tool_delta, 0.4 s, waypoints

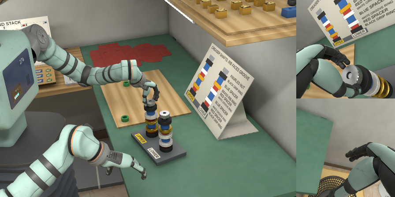R -105 708 842, 4 94 34, 99 0 -12, 81, tips 13 -10 103, 18 89 104, 3 90 105. L -36 781 1373, 0 100 0, -64 0 -77, 45, tips 12 -10 104, 20 -68 105, 6 -68 105. Base. Camera 1765, -3 49 87, 100 6 0

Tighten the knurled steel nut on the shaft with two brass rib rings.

R500500500t500500500 L500501500500500500492t501499500i500507500m500509500 B500500500
